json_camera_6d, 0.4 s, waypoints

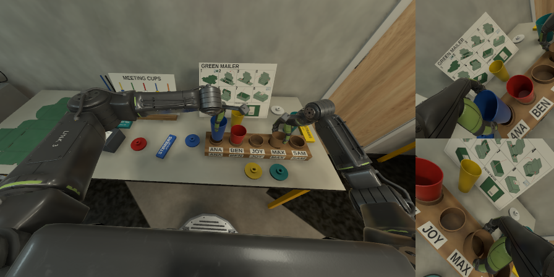R 349 -11 669, 4 76 65, -15 -64 75, 63, tips 15 9 125, 24 87 126, 6 86 125, -10 43 56, -22 42 51. L 48 -72 609, 0 59 81, -26 78 -57, 65, tips 16 -6 125, 24 -85 126, 7 -86 125, -10 -43 56, -22 -42 51. Base. Head 3 54. Camera 631, 0 -59 -81
{"right": {"position": [0.349, -0.011, 0.669], "rotation": [-0.988, 0.127, -0.091, -0.152, -0.639, 0.754], "gripper": 0.063, "thumb": [0.015, 0.009, 0.125], "index": [0.024, 0.087, 0.126], "middle": [0.006, 0.086, 0.125], "ring": [-0.010, 0.043, 0.056], "little": [-0.022, 0.042, 0.051]}, "left": {"position": [0.048, -0.072, 0.609], "rotation": [0.965, 0.212, -0.155, -0.262, 0.782, -0.565], "gripper": 0.065, "thumb": [0.016, -0.006, 0.125], "index": [0.024, -0.085, 0.126], "middle": [0.007, -0.086, 0.125], "ring": [-0.010, -0.043, 0.056], "little": [-0.022, -0.042, 0.051]}, "base": [0.000, 0.000, 0.000], "head": [0.051, 0.941]}

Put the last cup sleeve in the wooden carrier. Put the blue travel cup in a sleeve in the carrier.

{"right": {"position": [0.348, -0.014, 0.681], "rotation": [-0.988, 0.124, -0.095, -0.154, -0.662, 0.733], "gripper": 0.049, "thumb": [0.015, 0.023, 0.124], "index": [0.023, 0.081, 0.126], "middle": [0.006, 0.078, 0.124], "ring": [-0.011, 0.042, 0.056], "little": [-0.022, 0.042, 0.051]}, "left": {"position": [0.048, -0.072, 0.609], "rotation": [0.965, 0.213, -0.154, -0.263, 0.782, -0.565], "gripper": 0.050, "thumb": [0.016, -0.020, 0.124], "index": [0.023, -0.078, 0.126], "middle": [0.006, -0.078, 0.124], "ring": [-0.011, -0.043, 0.056], "little": [-0.021, -0.042, 0.051]}, "base": [0.000, 0.000, 0.000], "head": [0.050, 0.941]}
